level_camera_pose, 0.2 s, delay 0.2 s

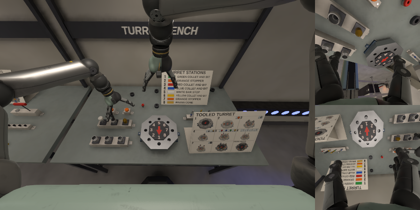R 12 323 389, 0 100 0, -100 0 0, 126, tips 0 -75 145, 23 74 147, 0 74 147, -23 74 147. L -227 550 411, 29 95 -10, 83 -20 52, 126, tips 0 76 145, 23 -103 129, 0 -74 147, -23 -103 129. Base. Head 0 50. Camera 751, 0 77 64, 100 0 0
R503581347500600500400500500126t500500500i500500500m500500500r500500500 L443638353529595490583480552126t500500500i500500500m500500500r500500500 B500500500 E500500

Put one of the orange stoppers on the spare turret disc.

L440634360510599495587494549126
